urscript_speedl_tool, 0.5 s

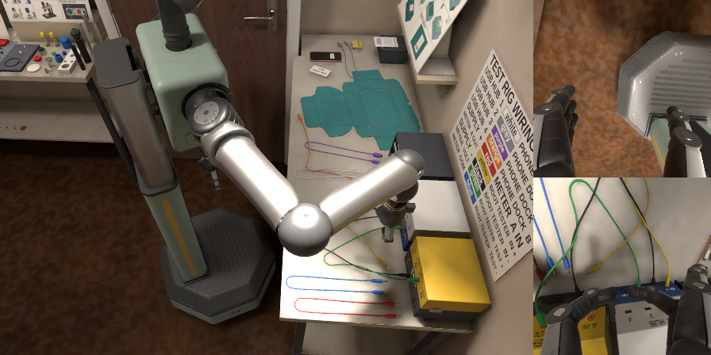R 310 952 566, 7 99 13, 4 -13 99, 14, tips 0 -17 129, 23 95 136, 0 15 131, -23 102 129. L -287 1421 1127, 0 100 0, 36 0 -93, 126, tips 0 76 145, 23 -74 147, 0 -74 147, -23 -74 147. Base. Camera 1891, -2 79 62, 100 2 0

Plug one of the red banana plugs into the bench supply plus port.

speedl(in_tool([0.010, -0.054, -0.008, 0.01, 0.00, 0.02]), a=5) # right
rq_move(228) # right
set_thumb([0.000, 0.000, 0.000]) # right
set_index([0.000, 0.000, 0.000]) # right
set_middle([0.000, 0.000, 0.000]) # right
set_ring([0.000, 0.000, 0.000]) # right
speedl(in_tool([0.000, 0.000, 0.000, 0.00, 0.00, 0.00]), a=5) # left
rq_move(0) # left
set_thumb([0.000, 0.000, 0.000]) # left
set_index([0.000, 0.000, 0.000]) # left
set_middle([0.000, 0.000, 0.000]) # left
set_ring([0.000, 0.000, 0.000]) # left
set_base([0.000, 0.000, 0.000])
